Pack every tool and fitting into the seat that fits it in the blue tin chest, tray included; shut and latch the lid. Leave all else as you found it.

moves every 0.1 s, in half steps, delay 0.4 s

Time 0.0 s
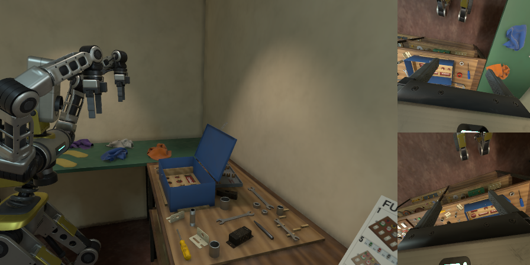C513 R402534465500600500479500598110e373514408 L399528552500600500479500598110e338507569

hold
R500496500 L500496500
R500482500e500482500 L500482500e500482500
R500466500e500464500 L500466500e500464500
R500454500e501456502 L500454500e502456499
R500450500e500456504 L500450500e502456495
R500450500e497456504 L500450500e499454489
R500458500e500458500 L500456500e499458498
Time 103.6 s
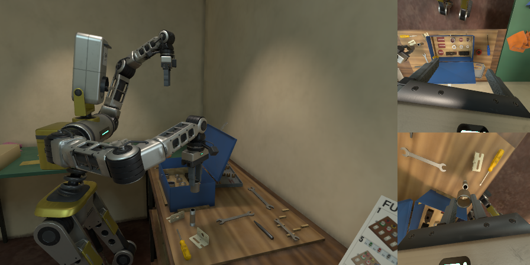C513 R496592447500600500449500414033e453554391 L461507534500600500494500600110e403487560

R458500597501476502500
R460500596500476500500
R460498596500476500500
R458500597500478500500
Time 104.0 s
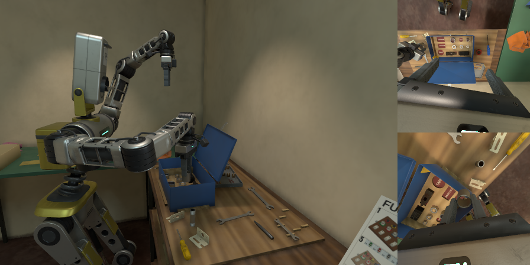C513 R487592469501600500466500406033e459551403 L461507534500600500495500600110e403486561

R458500597502478499500
R460504596502476499500
R461516593500476500500
R462530590500476500500
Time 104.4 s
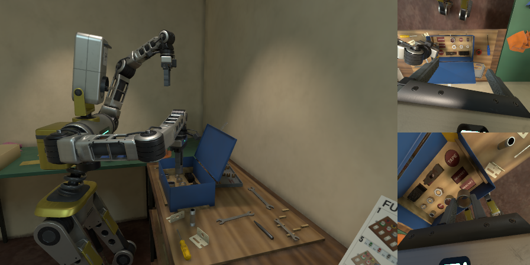C513 R478592490500600500484500401033e463550421 L461507534500600500494500600110e403487560

R465552580502476499500
R473572564502476499500
R481586546502476499500
R488592529500478500500
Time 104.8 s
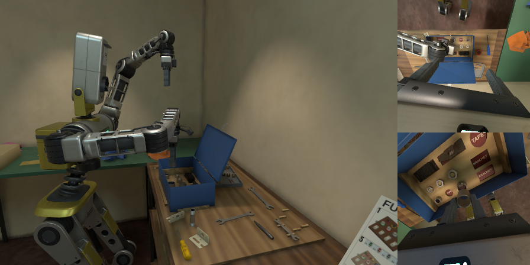C513 R468595514500600499504499400033e461550445 L461507534500600500494500600110e403487560

R495582512500484500500
R499562503502490499500
R500532500
R500510500
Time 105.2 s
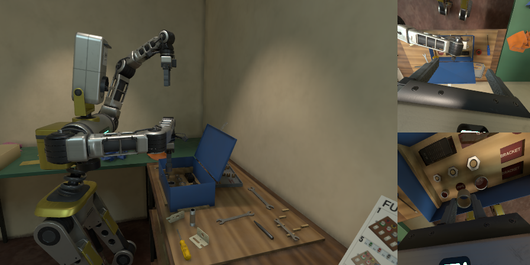C513 R462609526500600500521500402033e459556454 L461507534500600500494500600110e403487560

hold
hold
hold
R503500501
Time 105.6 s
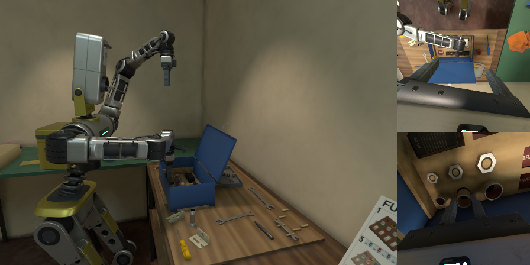C513 R462623528501600500529500404033e458563456 L461507534500600500494500600110e403487560

R503504501
R501510502
R498516501
R498520501
R500514500
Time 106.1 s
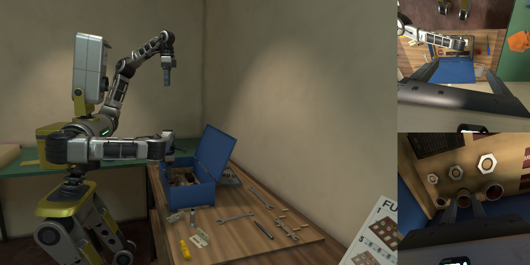C513 R462623528501600500529500404033e458563456 L461507534500600500494500600110e403487560

hold
hold
R500500500500500500510
R500500500500500500507
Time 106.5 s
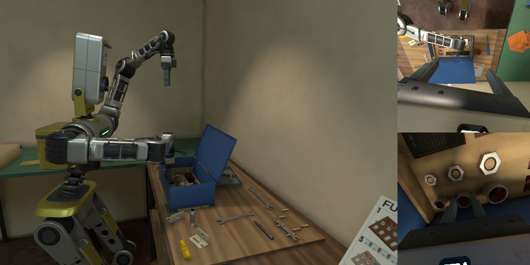C513 R462627528500600500529500404033e457565456 L461507534500600500494500600110e403487560

hold
hold
R500486500500502500500
R501460497500506500500
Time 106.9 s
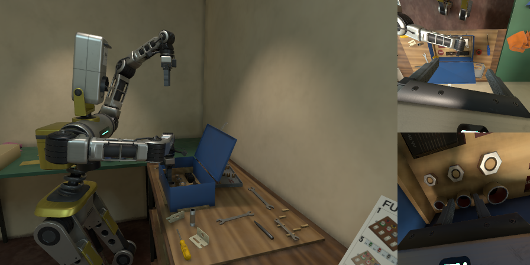C513 R462627528500600500529500404043e457565456 L461507534500600500494500600110e403487560

R504434491500512500500
R507416478500520500500
R515414460500524500500
R525426439500526500500
R531446422498528501500
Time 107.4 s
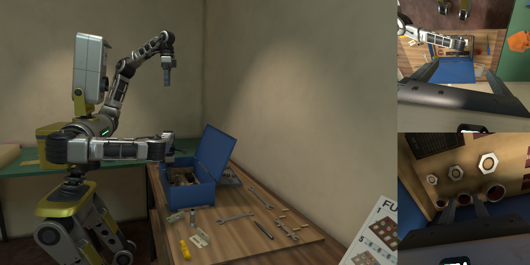C513 R462623528501600500527500404040e458563456 L461507534500600500494500600110e403487560

R536466411498526501500
R539480407501526502500
R540492404501526502500
R539500402498526501500
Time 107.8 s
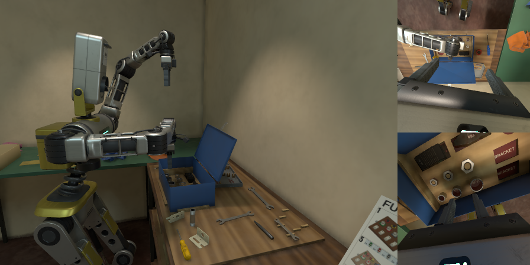C513 R466603517501600501507501400040e462553443 L460507534500600500494500600110e403487560

R539502402498526501500
R540500404498526501500
R540500404500526500500
R538500405500526500500
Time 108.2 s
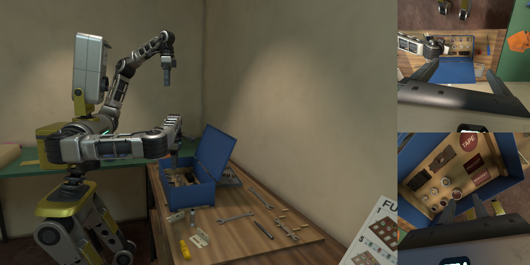C513 R474600499501600501489501401040e463552427 L461507534500600500494500600110e403487560

R540500404498528501500
R540500404498528501500
R540500404500526500500
R539502402500526500500
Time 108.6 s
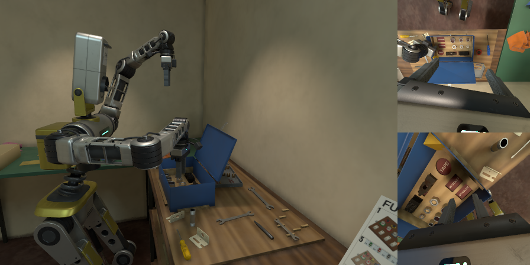C513 R484600475501600501467501406040e459553405 L461507534500600500494500600110e403487560

R539504402500526500500
R540510404500526500500
R539522407498526501500
R535540416497526499500
